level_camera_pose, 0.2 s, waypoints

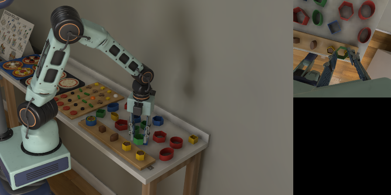R 10 871 1257, 0 100 1, 96 1 -28, 40. Base. Camera 968, 2 48 88, 100 -5 0
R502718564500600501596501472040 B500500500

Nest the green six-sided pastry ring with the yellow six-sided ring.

R505723555500600501596500472034
